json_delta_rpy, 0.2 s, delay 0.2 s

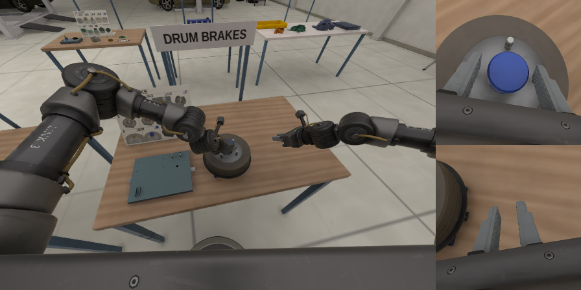R 577 -289 136, 60 36 -72, 51 -86 0, 22. L 542 -55 135, 55 -44 -71, -63 -77 -1, 67. Base. Head -1 51. Camera 126 -2 642, 63 -1 -78, -2 -100 0

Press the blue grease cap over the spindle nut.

{"left": {"position": {"x": -2.0, "y": 14.7, "z": 21.8}}}
